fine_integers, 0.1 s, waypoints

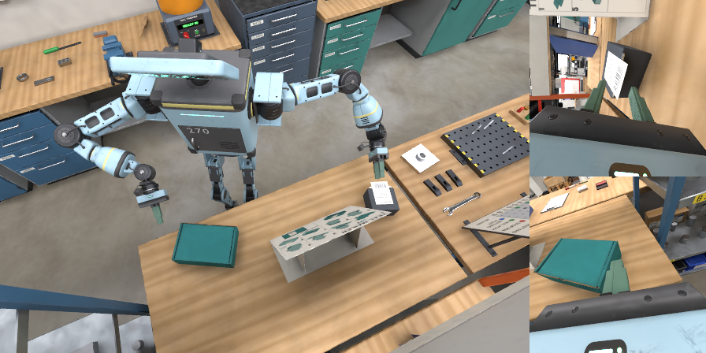R 451 -171 155, 80 36 -47, 40 -92 -1, 0. L 126 765 92, 92 11 -37, -37 -4 -93, 42. Base. Camera 766 335 1151, -49 -8 -87, -10 99 -4
45149,-17122,15522,-24715,-5107,-14717,0,12643,76508,9233,-15496,13802,-9334,4208,0,0,0

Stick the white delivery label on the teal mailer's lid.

45239,-17106,15453,-24717,-5104,-14720,26,14609,76748,8425,-15496,13870,-9314,4208,4,2,-6
